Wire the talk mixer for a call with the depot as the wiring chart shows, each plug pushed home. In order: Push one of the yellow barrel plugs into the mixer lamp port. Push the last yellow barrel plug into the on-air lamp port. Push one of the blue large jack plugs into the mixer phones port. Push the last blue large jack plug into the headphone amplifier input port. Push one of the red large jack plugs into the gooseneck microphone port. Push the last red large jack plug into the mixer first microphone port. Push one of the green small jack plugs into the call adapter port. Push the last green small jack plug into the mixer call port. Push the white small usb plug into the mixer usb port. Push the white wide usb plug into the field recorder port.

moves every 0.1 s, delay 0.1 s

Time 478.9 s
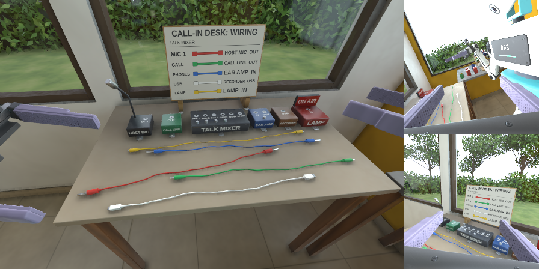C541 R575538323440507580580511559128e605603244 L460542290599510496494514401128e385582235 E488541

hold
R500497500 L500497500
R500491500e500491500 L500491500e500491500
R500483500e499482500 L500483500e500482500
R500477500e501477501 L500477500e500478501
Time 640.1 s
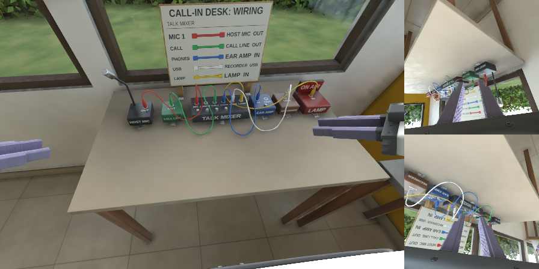C550 R581584333439558555433500426032e640536223 L406584314548557566419500558033e375559195 E494550

hold
hold
hold
hold
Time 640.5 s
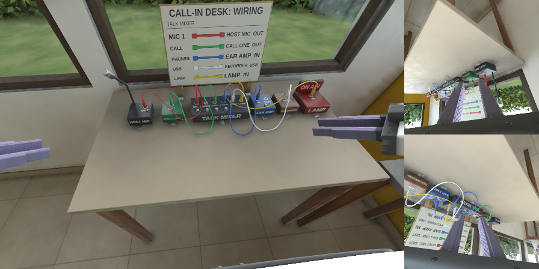C550 R581584333439558555433500426032e640536223 L406584314548557566419500558033e375559195 E494550

hold
hold
hold
hold
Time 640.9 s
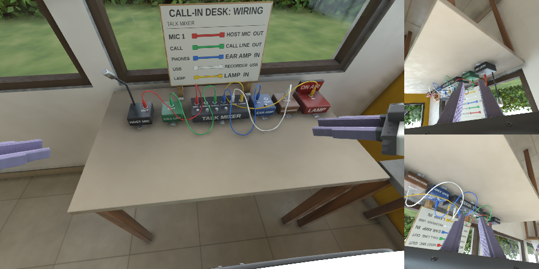C550 R581584333439558555433500426032e640536223 L406584314548557566419500558033e375559195 E494550

done
